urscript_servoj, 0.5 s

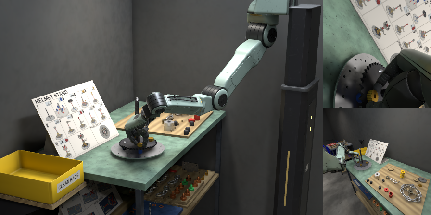R joints -72 46 57 -47 -106 51, 419 548 65, 3 -42 -91, 100 0 3, 12, tips 20 34 148, 21 77 150, 8 54 76, -14 52 67. Torso joints 627. Camera -607 2163 763, 48 -84 -27, -87 -49 0
servoj([-1.2496, 0.8049, 0.9914, -0.8162, -1.8489, 0.8882])
rq_move(228)
set_thumb([0.020, 0.034, 0.148])
set_index([0.021, 0.077, 0.150])
set_middle([0.008, 0.054, 0.076])
set_ring([-0.014, 0.052, 0.067])
set_torso([0.627])

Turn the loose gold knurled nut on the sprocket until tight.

servoj([-1.2375, 0.5383, 1.4807, -0.6875, -1.5809, 0.2961])
set_index([0.021, 0.078, 0.150])
